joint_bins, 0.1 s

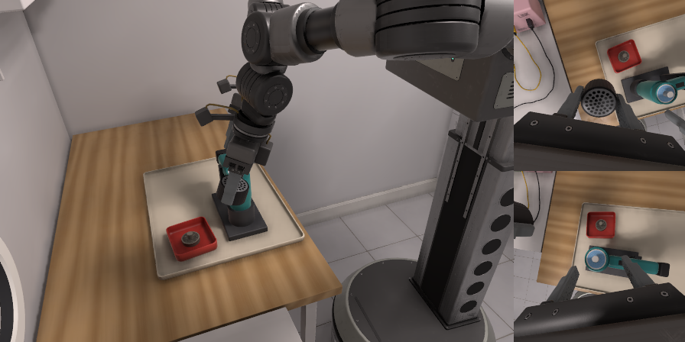R joints 102 9 -110 101 -59 -16 -25, 574 -12 1006, 40 19 -89, 44 -90 0, 78. L joints 106 21 -113 95 -63 -4 139, 621 154 1023, 33 -6 -94, -41 -91 -8, 57. Torso joints 787. Base. Camera 690 741 1443, -16 -82 -55, -97 23 -6

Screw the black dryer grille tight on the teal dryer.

133 134 128 143 124 128 139 255 128 119 130 124 125 132 139 109 128 128 128 128
